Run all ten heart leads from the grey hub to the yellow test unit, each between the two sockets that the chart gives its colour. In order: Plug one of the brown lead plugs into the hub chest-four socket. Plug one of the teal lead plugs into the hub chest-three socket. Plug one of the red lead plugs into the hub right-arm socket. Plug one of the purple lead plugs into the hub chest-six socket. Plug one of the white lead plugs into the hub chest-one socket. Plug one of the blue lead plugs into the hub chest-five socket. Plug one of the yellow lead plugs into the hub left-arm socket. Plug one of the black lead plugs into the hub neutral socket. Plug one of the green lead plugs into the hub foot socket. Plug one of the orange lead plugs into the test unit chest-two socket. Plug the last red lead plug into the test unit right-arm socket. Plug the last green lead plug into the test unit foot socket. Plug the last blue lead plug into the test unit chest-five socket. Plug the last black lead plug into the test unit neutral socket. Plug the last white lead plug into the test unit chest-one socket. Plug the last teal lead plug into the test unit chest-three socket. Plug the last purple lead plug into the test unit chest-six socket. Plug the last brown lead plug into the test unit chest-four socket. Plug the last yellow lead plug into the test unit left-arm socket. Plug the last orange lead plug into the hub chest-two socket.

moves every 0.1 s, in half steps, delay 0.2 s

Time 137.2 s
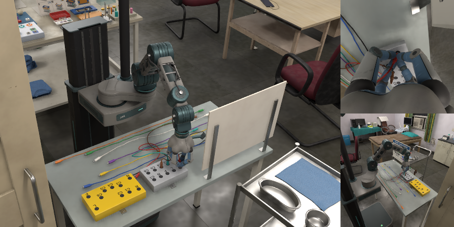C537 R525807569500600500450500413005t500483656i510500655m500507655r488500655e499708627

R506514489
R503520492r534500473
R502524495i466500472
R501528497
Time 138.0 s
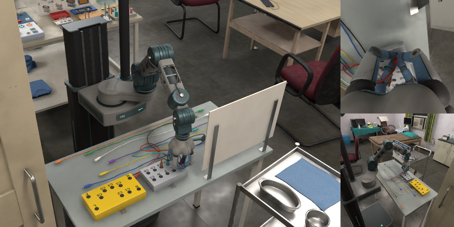C537 R526809567500600500450500413005t500483655i511500655m500507655r488500655e500710625

R501510497t500523487i469500476m500469475r531500477
R500502500t500513494i484500489m500485489r517500490
R500498500t500501500i503500500m500506500r498500500
R500494500t500493502i514500503m500517503r487500503
R500482500497500499500t500485502i522500503m500526503r479500503
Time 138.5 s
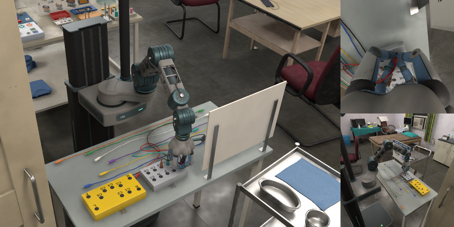C537 R525809567500600501450501413005t500483656i511500655m500507655r488500655e500709625

R498470501497500497500t500484501i520500502r479500502
R498458501491500493500t500492500i510500500m500510500r490500500
R498450501488500490500t500500499i502500500m500502500r499500500
R499438503483500485500t500503500m500499500
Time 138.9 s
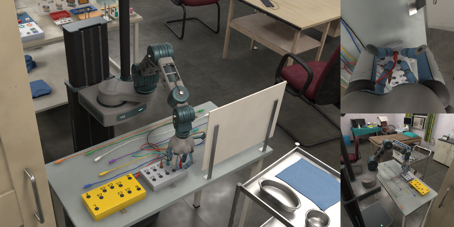C537 R525806567501600499450500413041t500469658i529500658m500529658r471500658e499708627

R497432503481500484500
R499428503481500484500i499500500
R498432505482502486500t500505500i495500500m500495500r505500500
R488452524486514492500i495500500r505500500
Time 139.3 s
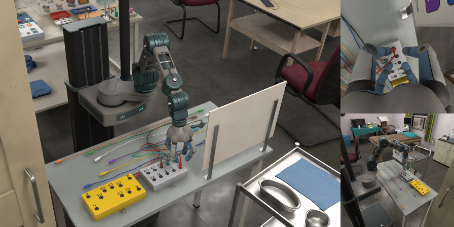C537 R525793567511599487450494414043t500469657i531500658m500531657r469500658e494701637

R476474550491528499500t500505500i495500500m500495500r505500500
R468492568493540503500t500505500i495500500m500495500r505500500
R464504574491548505500t500505500i495500500m500495500r505500500
R464512574492552507500t500505500i495500500m500495500r505500500
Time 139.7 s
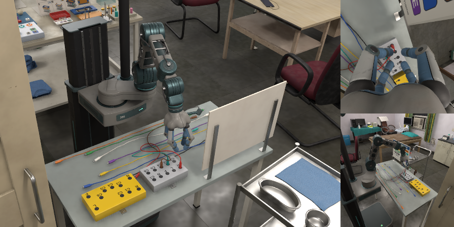C537 R523783572515596476441489420033t500474657i527500658m500527657r474500658e490695651

R465516571490552508500t500505500i495500500m500495500r505500500
R468520566490552508500t500505500i495500500m500495500r505500500
R469524563491550510500t500505500i495500500m500495500r505500500
R469528559489550511500t500505500i495500500m500495500r505500500
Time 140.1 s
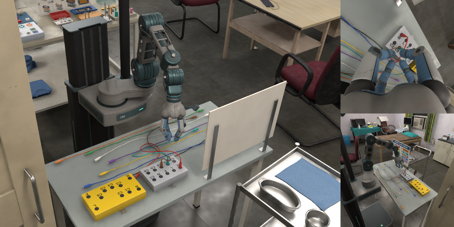C537 R516785587501594466418482446021t500480658i521500658m500521658r479500658e488692668

R470532556488550513500t500505500i495500500m500495500r505500500
R471538554489550515500t500505500i494500500m500495500r506500500
R471546552489550517500t500505500i494500500m500495500r506500500e545526500
R470558546486548518500t500506500i494500500m500495500r506500500e558532488
